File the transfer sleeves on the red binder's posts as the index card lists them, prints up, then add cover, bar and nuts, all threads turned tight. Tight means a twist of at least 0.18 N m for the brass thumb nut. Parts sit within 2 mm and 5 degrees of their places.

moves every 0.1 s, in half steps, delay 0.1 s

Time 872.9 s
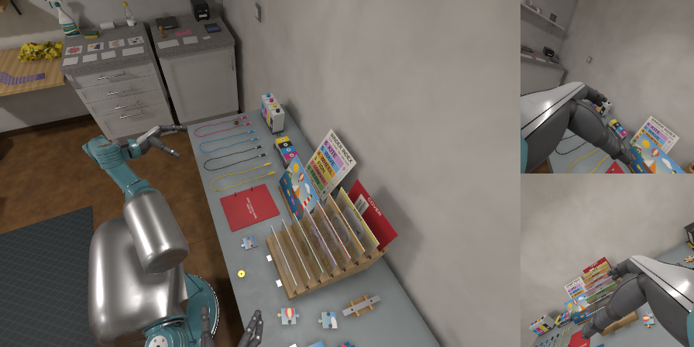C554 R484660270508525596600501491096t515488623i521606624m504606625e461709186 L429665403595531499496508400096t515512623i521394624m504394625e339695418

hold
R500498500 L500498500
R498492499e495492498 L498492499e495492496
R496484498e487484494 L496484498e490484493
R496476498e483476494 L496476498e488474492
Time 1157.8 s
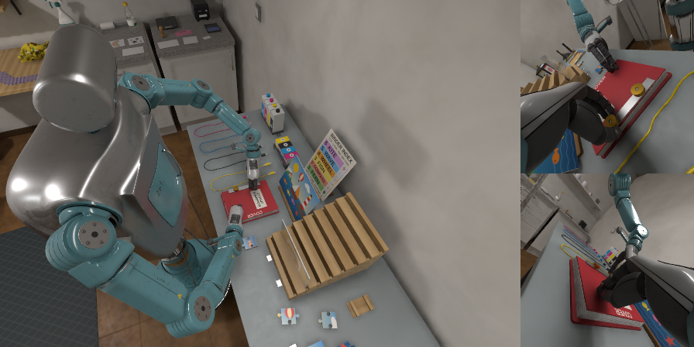C554 R476748377507586551511449585000t515548622i524552626m507552626e457681273 L490746415500600501470499595027t517474624i524433625m506432624e432665472

L500500496498422499500t499502501i500498501e450514514
L499500497498426499500
L499500497498426499500m501499500
L502500496498424499500
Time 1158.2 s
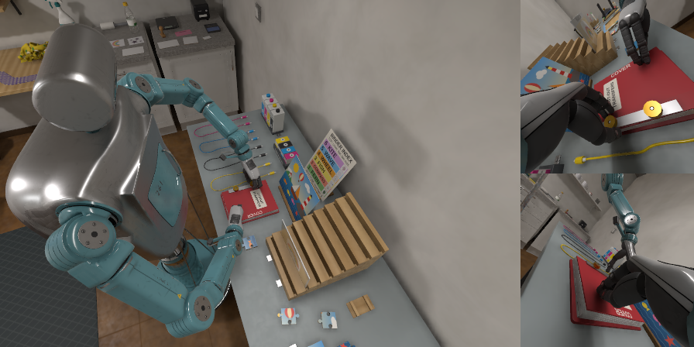C554 R476748377507586551511449585000t515548622i524552626m507552626e456681273 L489746414500600500425500566030t516476625i524431625m506431625e422669474

L503502499500412500500
L504502502500396500500
L503500503501388498500
L503500503501386498500
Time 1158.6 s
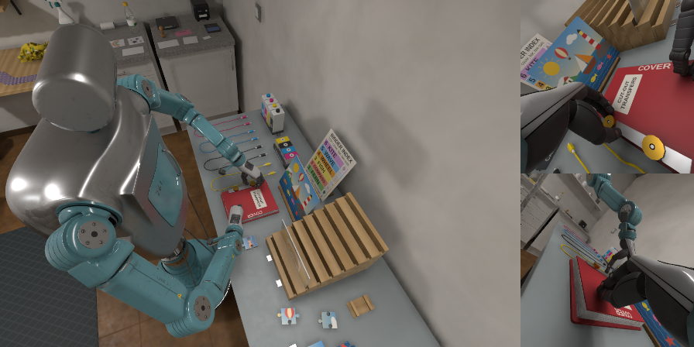C554 R476748377507586551511449585000t515548622i524552626m507552626e457681273 L490746414500600499400500502031t516476625i524431625m507430625e411685462

L504500502500386500500
L502502501501386503500e510560375
L500502500501386503500
L499502497502394501500
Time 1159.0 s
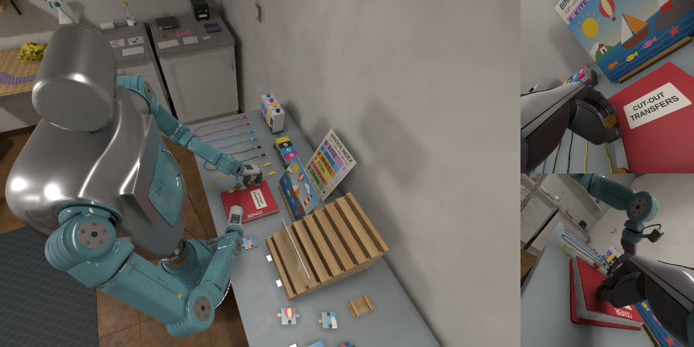C554 R476748377507586551511449585000t515548622i524552626m507552626e457681273 L490746415501600499430499428031t516476625i524431625m507430625e411697438

L500502496502432501500
L500500496
L501500498501496503500
hold
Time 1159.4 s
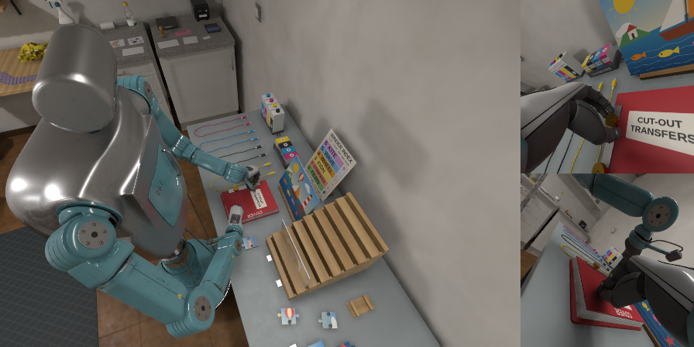C554 R476748377507586551511449585000t515548622i524552626m507552626e456681273 L490746414501600500455500411031t516476625i524431625m507430625e414699428

hold
L502502501t499494500i500505500m500505500
Le503500508
Lt500494500i500506500m500505500
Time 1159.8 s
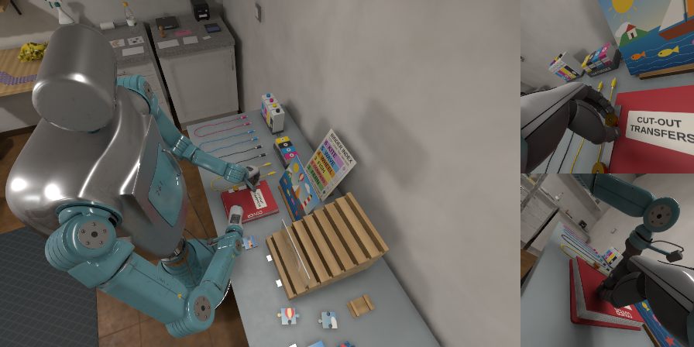C554 R476748377507586551511449585000t515548622i524552626m507552626e457681273 L490746415500600500455500411024t515472625i524434626m507433626e415699428

Lt500498499i499501499m499501499
Lt501494498i499503499m499503499
Lt501488496i499506498m499506498
Lt501485495i499509497m500508497
Lt501487496
L500500500500524500500t501486496i499510497m500508497
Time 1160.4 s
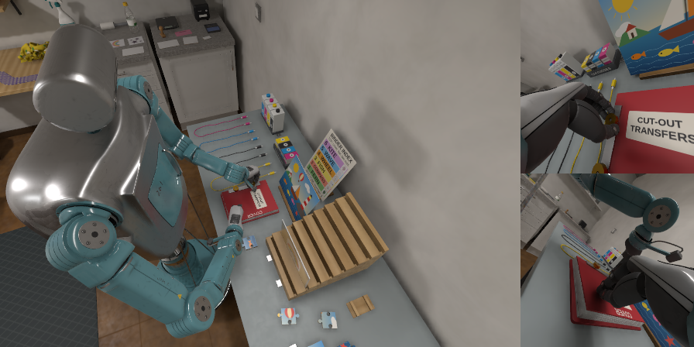C554 R476748377507586551511449585000t515548622i524552626m507552626e457681273 L490746415500600500455500411018t516468623i524435625m506435625e415699429

L501500498500566500500
L500500500500600500500i498509498e468474609
L501500498500612500500
L501500498498612499500
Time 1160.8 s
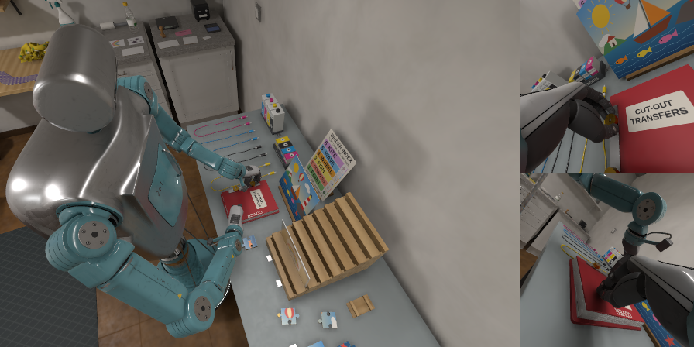C554 R476748377507586551511449585000t515548622i524552626m507552626e457681273 L490746415500600500417500444018t515468624i524436625m506435625e410694447

L501500498498612499500e505430614
L502500496498612499500
L500502496497612501500
L500500496497604501500
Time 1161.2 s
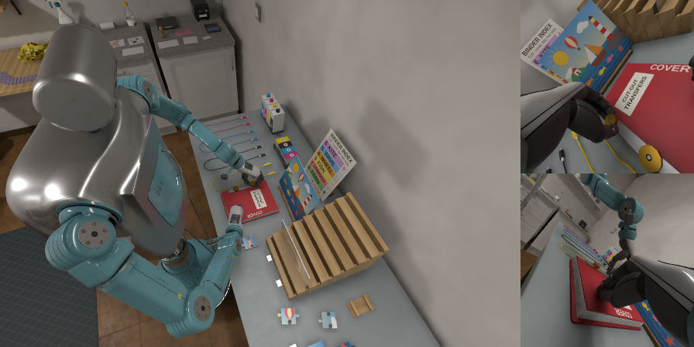C554 R476748377507586551511449585000t515548622i524552626m507552626e457681273 L490746415500600501403500522018t514469624i523437625m506435625e414679469

L501500498497588501500
L502500496497576501500
L502500496498572499500
L502502496500570500500e556468497
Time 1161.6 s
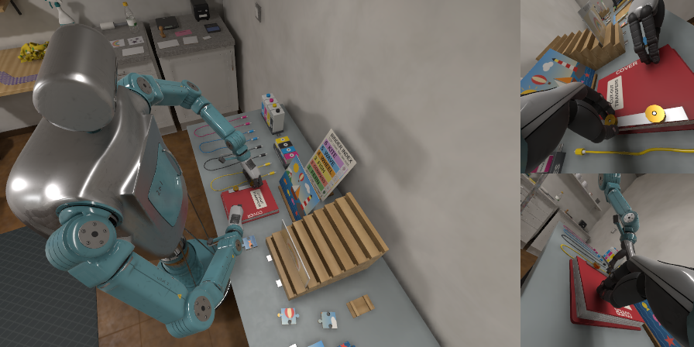C554 R476748377507586551511449585000t515548622i524552626m507552626e457681273 L490746415500600500434500575018t514469624i523437625m506435625e426666475

L502502496499572502500
L502500496499580502500
L500500496499594502500
L501500494500606500500
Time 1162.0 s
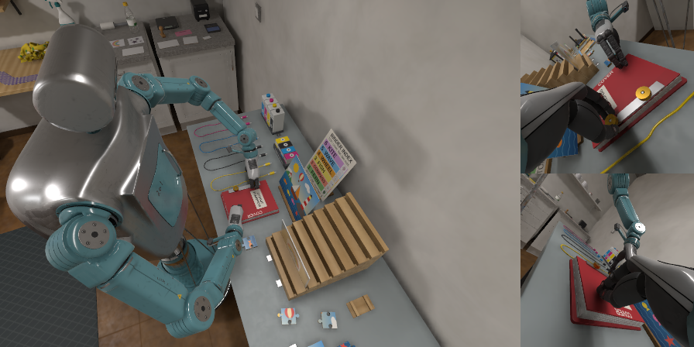C554 R476748377507586551511449585000t515548622i524552626m507552626e457681273 L490746415500600501483499598018t515469624i523437625m506436625e436665470

L501500494499614502500
L499500493499614502500
L499500493499614502500t501484495i499506498m500505498e576494414
L499500493502614501500
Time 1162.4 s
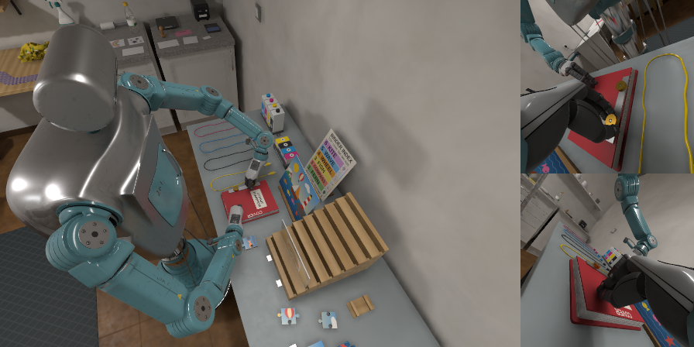C554 R476748377507586551511449585000t515548622i524552626m507552626e457681273 L490746415501600500558500581018t515470624i523437625m506437624e451666454

L498500495502614501500
L498500495502614501500e547488425
L498500495502614501500
L498500495502598501500
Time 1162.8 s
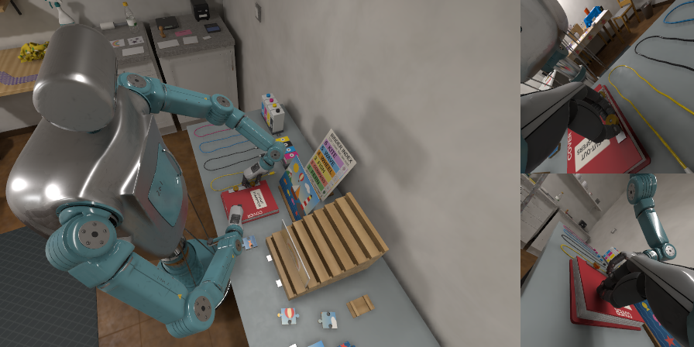C554 R476748377507586551511449585000t515548622i524552626m507552626e457681273 L490746415501600499599499514019t516470624i523436625m506437624e461663440

L498500495501556503500t498484495
L497500497501520503500
hold
hold
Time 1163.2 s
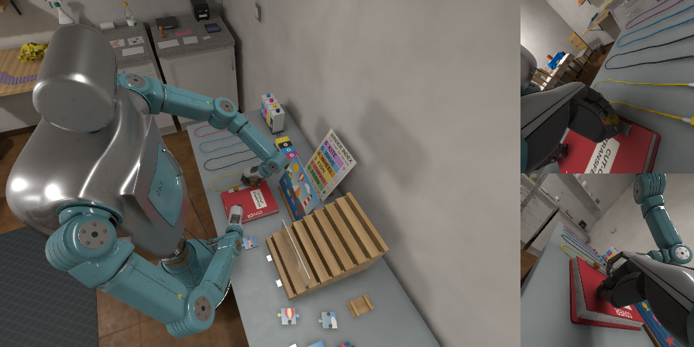C554 R476748377507586551511449585000t515548622i524552626m507552626e457681273 L490746415500600499598499479019t516470624i523436625m506437624e462663437

hold
L497500497502502501500t499492498i500504499m500502499
L497500497502496501500t501500500i500501500m500501500
L497500497500458500500t500501500i500499500m500499500e497500512
L497502497500412500500t499501500i500498500m500498500
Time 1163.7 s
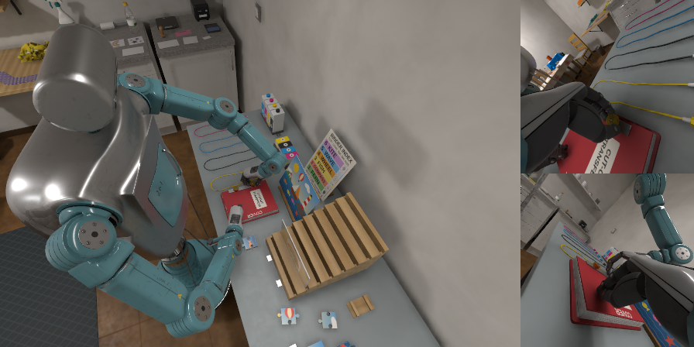C554 R476748377507586551511449585000t515548622i524552626m507552626e457681273 L490746415500600500599500483021t518472625i524435625m506437625e462663438

L498502499499390502500t499501500i500497500m500497500
L499502502499386502500t499502500i500497500m500496500
L499500502499388502500e450508581
L499500502500388500500t501501499
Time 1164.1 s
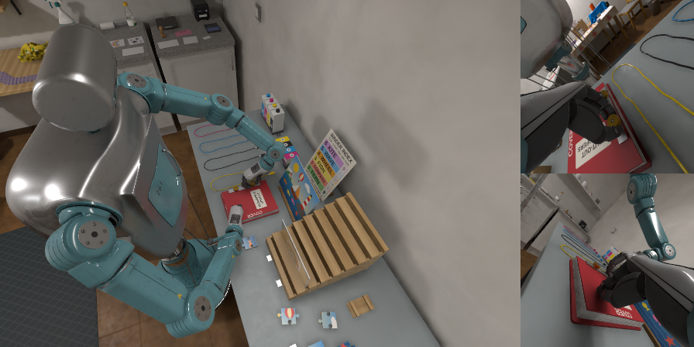C554 R476748377507586551511449585000t515548622i524552626m507552626e456681273 L490746414500600500582500557027t516475625i524432625m506433625e454665451

L500500500500388500500
L500500500497388501500e424498580
L500502500498388499500
L499502502498390499500t500499500
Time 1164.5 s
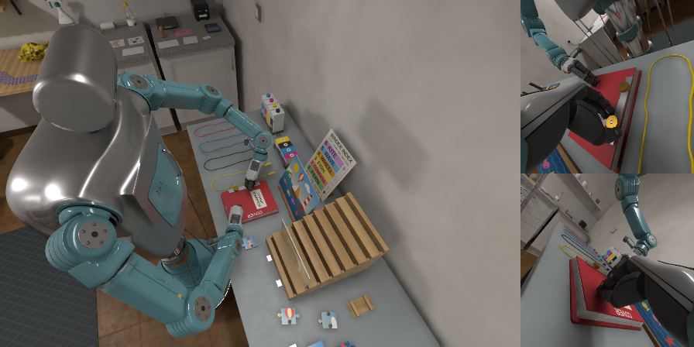C554 R476748377507586551511449585000t515548622i524552626m507552626e457681273 L490746415500600501516499599029t516476624i524432625m506432625e440665467

L500500500498402499500t499500500
L499500497498418499500i500499500m500499500
L498500495498428499500e455510517
L500500496498428499500m500499501e439538503
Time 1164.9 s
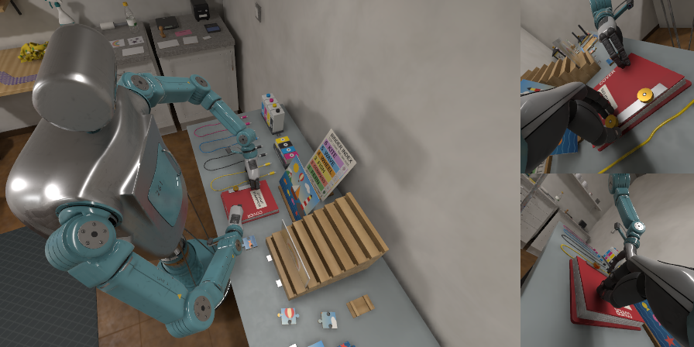C554 R476748377507586551511449585000t515548622i524552626m507552626e457681273 L490746415500600501452499587029t516475624i524431625m506432625e430664475

L500500500498426499500
L502500501498424499500
L503500499500412500500
L504502502500396500500
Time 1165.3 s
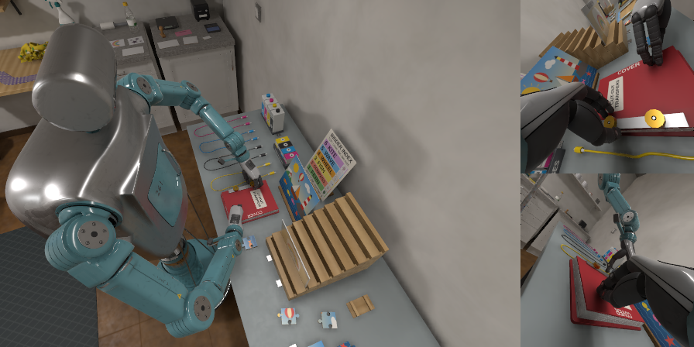C554 R476748377507586551511449585000t515548622i524552626m507552626e457681273 L490746414500600500414500550030t516475624i524431625m506431625e417675471

L503500503501386498500
L503500503501386498500
L502500501502386501500
L502502501501386503500e509562379
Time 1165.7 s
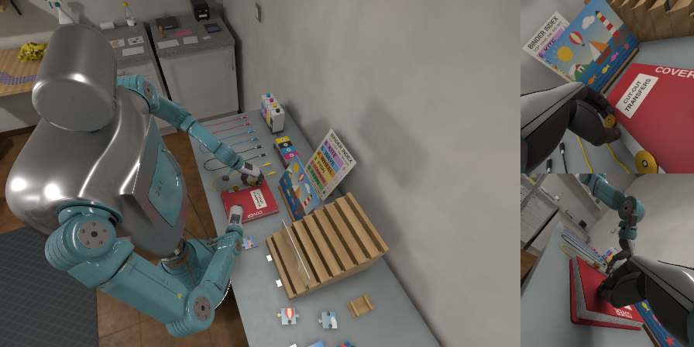C554 R476748377507586551511449585000t515548622i524552626m507552626e457681273 L490746415501600499404500473030t516475624i524431625m506431625e409692452

L501502498502386501500
L501502498502392501500
L500500496501428503500
hold
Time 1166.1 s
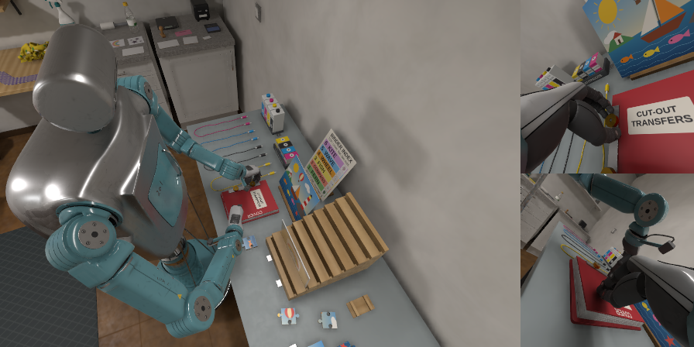C554 R476748377507586551511449585000t515548622i524552626m507552626e457681273 L490746415501600499450500413030t516476624i524431625m506431625e414699429

L501500498502496501500
L501502498
hold
Lt500496501i500505500m500505500
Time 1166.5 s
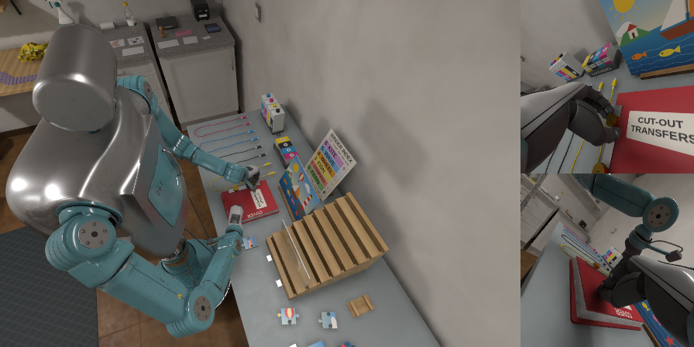C554 R476748377507586551511449585000t515548622i524552626m507552626e457681273 L490746414500600500455500411030t516476624i524431625m506431625e414699428

hold
Li500505500m500505500
Lt500497500i500501500m500501500
Lt500496498i500502499m500503498
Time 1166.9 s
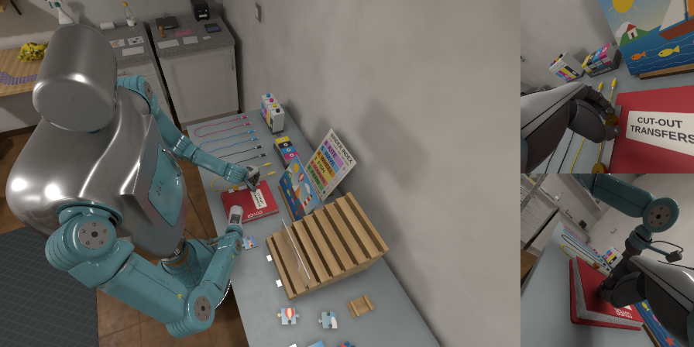C554 R476748377507586551511449585000t515548622i524552626m507552626e457681273 L490746415500600500455500411022t516472625i524434626m506434626e415699428

L501502498t500491497i499505498m500505497
Lt501486496i499508498m500508497
Lt501486496i499508498m500508497
L500500500500520500500i499508498m500508497e494496528
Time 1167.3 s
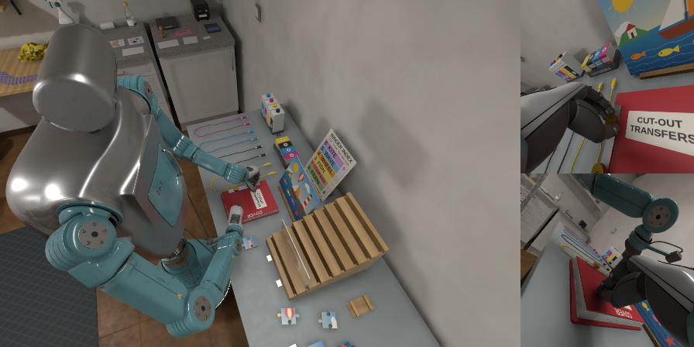C554 R476748377507586551511449585000t515548622i524552626m507552626e457681273 L490746414500600500455500411018t516468624i524435625m506435625e415699428

L500500500500562500500
L502500501500598500500
L501500498500612500500e474458620
L501500498498612499500
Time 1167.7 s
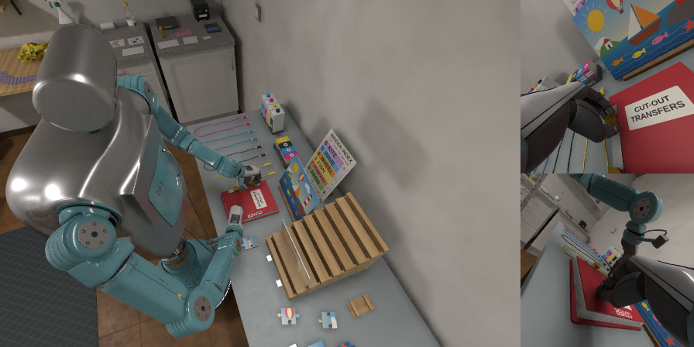C554 R476748377507586551511449585000t515548622i524552626m507552626e457681273 L490746415500600501413501451018t517468624i524435625m506435625e410694447

L502500496497612501500
L502500495497612501500
L501502494497614501500
L501500498498606499500t498489497i499504499m500507498
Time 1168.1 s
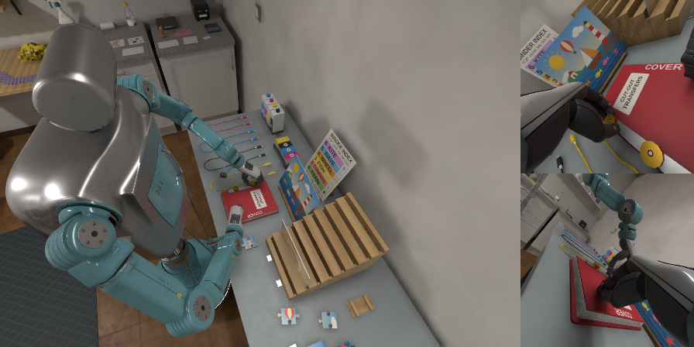C554 R476748377507586551511449585000t515548622i524552626m507552626e456681273 L490746414500600501405499530017t518468624i524438624m506435625e414679468

L500500500498588499500t497487496m500508497
L502500501498576499500
L504500502500572500500m500509497
L505500502500570500500t496487496
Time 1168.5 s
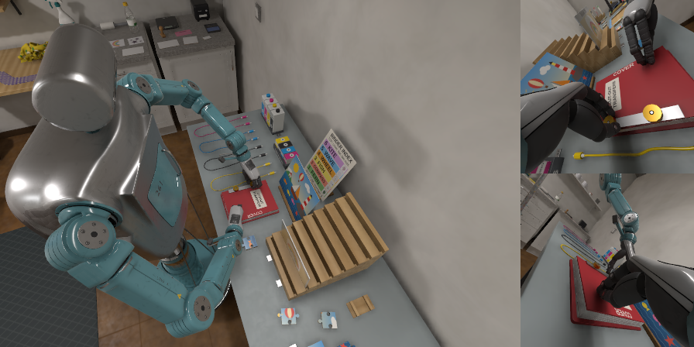C554 R476748377507586551511449585000t515548622i524552626m507552626e456681273 L489746414500600500438500578015t520467624i523439624m506435625e426666475

L506500501500570500500t493488496
L504500500500576500500
L506500501500590500500
L509500500500606500500t489491497
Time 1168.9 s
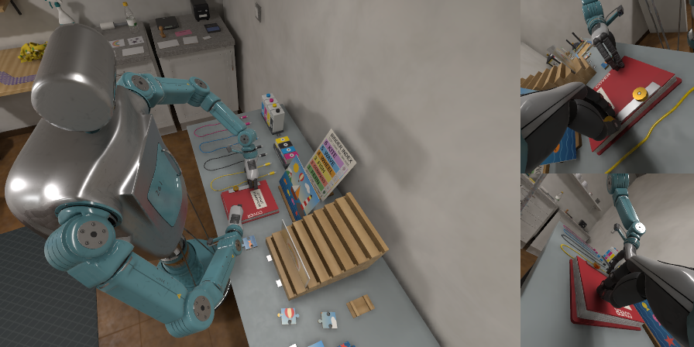C554 R476748377507586551511449585000t515548622i524552626m507552626e456681273 L489746415500600501488499599011t523464623i523440624m506436625e435666470

L510498498499614502500
L511498496500614500500t494491497i500504499m500509497
L509498495500614500500e583494414
L509496495500614500500t495495498m500507498e576488414
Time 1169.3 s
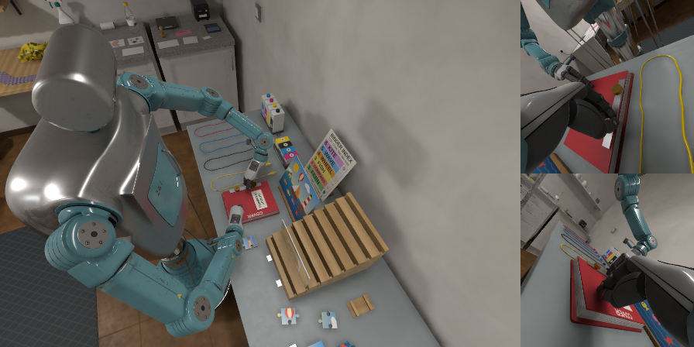C554 R476748376507586550511449585000t515548622i524552626m507552626e457681273 L489747415501600500563500577001t524458621i523443623m506440624e450667455

L507496494500614500500t493498500e564488412
L506496492502614501500t492501501i500500501m500504499e551488417
L504496491502614501500t492503502i500499501m500502500e538488430
L505498489502604501500t492505502m500500501e526490448
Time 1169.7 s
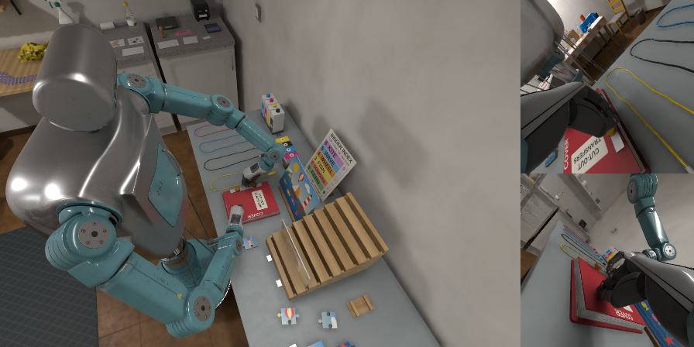C554 R476748376507586550512449585000t515548622i524552626m507551626e457681273 L489746416500600500600500508000t524455621i523442624m506444623e460664441

L504498486500566500500t492508502i500498500m500497501
Lt491516504i501496501m500495501
Lt489518504
L502498486t487520505
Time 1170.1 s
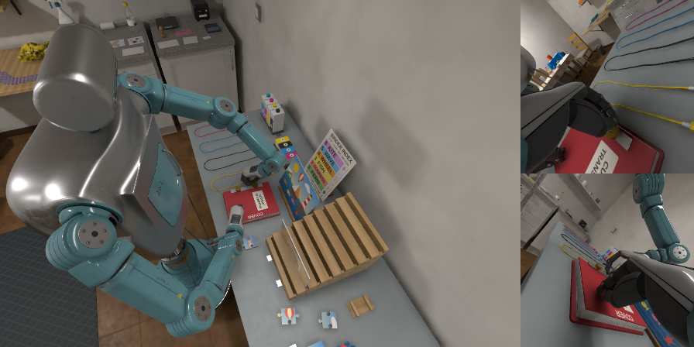C554 R476748376507586550512449585000t515548622i524552626m507551626e457681273 L490746416500600500598500480005t524459622i524439625m506439625e462663438

Lt486520504m500499501
Lt485520503
Lt482520502i500499500m500499500
L505500485498504499500t481526500i500494500m500494500
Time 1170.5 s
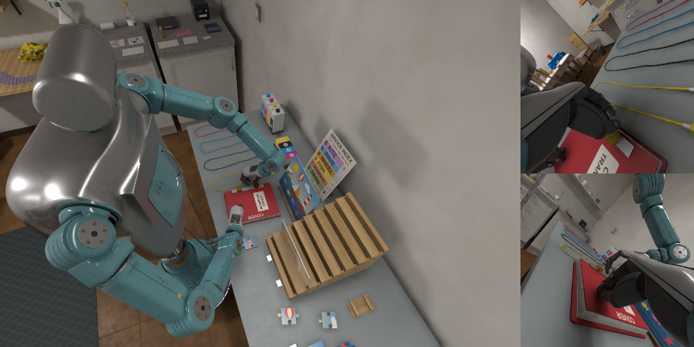C554 R476748377507586550511449585000t515548622i524552626m507551626e457681273 L490746416500600500598500480013t521466624i524438625m506438625e462663438

L503500484498506499500t481532498i500488500m500488500
Lt482535496i500486500m500486500
L501500483499500502500t484529495
L500492485499466502500t486519495
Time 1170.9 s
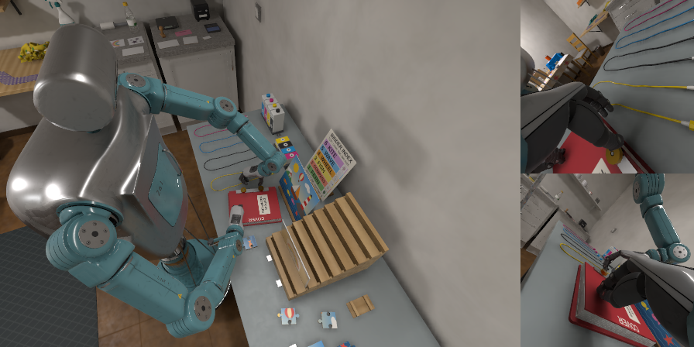C554 R476748376507586550512449585000t515548622i524552626m507551626e457681273 L490746416500600500598500479056t511495624i524424625m506424625e462663437

L500482489498420499500t489510496
L501470494498392499500t496505498
L499464497499382502500t503492501e459496587
L498470499499382502500t510483504e447494592
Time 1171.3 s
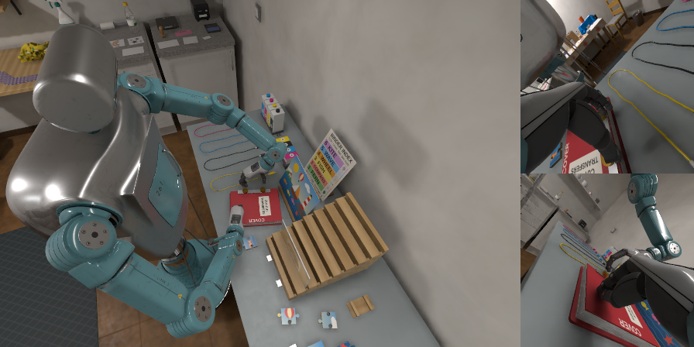C554 R476748376507586551512449585000t515548622i524552626m507552626e457681273 L490741414501600500589499546064t504501621i524423625m506423625e457663449

L498480499499380502500t510483503
L498490499497380501500t508488502
L498496499497380501500
L500500500497388501500e424492567
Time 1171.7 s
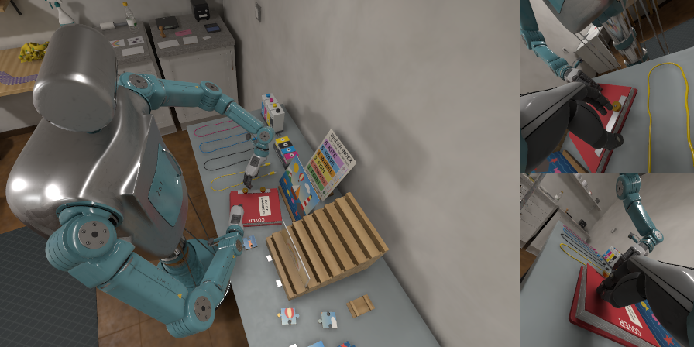C554 R476748376507586550512449585000t515548622i524552626m507552626e457681273 L490738415501600500524499597047t515485625i524423625m506423625e441663467

L500500500497396501500
L498502499500404500500
L497502497500412500500e452496529
L498500495498420499500e446522513
